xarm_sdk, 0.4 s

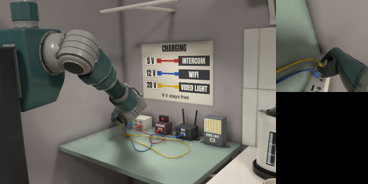R 746 23 37, 64 -20 -74, 28 96 -1, 2, tips 17 35 124, 16 59 126, 7 45 63, -10 43 56, -22 42 51. Base. Camera -595 -589 455, 92 36 -17, 35 -93 -5
arm.set_servo_cartesian([746.1, 23.0, 37.4, -179.0, 42.0, 164.3])
arm.set_gripper_position(18)
arm.move_thumb(16.9, 35.2, 124.0)
arm.move_index(15.9, 59.5, 125.5)
arm.move_middle(6.6, 45.1, 62.9)
arm.move_ring(-9.8, 42.8, 56.2)
arm.move_little(-22.0, 41.5, 50.9)
base.move(0.0, 0.0, 0.0)

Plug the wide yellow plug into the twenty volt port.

arm.set_servo_cartesian([754.5, 17.1, 38.0, -178.8, 42.3, 164.5])
arm.set_gripper_position(0)
arm.move_thumb(19.0, 65.1, 110.0)
arm.move_index(22.1, 29.2, 110.4)
arm.move_middle(6.5, 45.2, 63.1)
arm.move_ring(-10.0, 42.8, 56.2)
arm.move_little(-21.4, 41.7, 51.5)
base.move(0.1, 0.0, 0.0)
